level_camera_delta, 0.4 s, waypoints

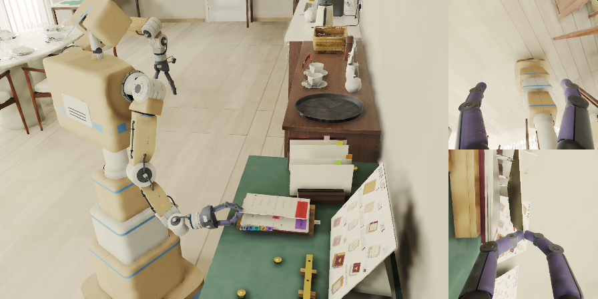R 3 920 1201, 97 -24 -4, -23 -97 10, 0, tips 0 -5 144, 0 7 146. L -333 703 1915, 0 100 0, 74 0 -68, 126, tips 0 75 146, 0 -74 147. Base. Camera 1007, -3 48 88, 100 6 0

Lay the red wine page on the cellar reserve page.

R500521500496500505500t500522487i500467478 L500500500 B500500500
